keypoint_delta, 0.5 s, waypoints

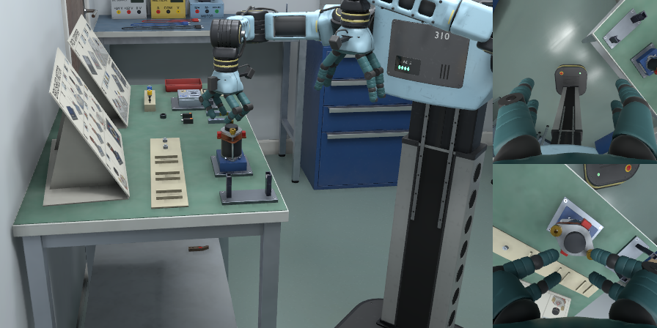R -43 528 1486, 0 100 0, 69 0 -72, 37, tips 18 -26 111, 19 27 111, -19 27 111, -19 -27 111. L 228 384 1310, 0 100 0, -80 0 60, 112, tips 19 66 131, 19 -66 131, -19 -66 131, -19 66 131. Base. Camera 657, 1 40 92, 100 -2 0

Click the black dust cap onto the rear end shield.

R501525500502499497496499503t500499500i500500500m500500500r500500500 L500500500500500500500500500 B500500500
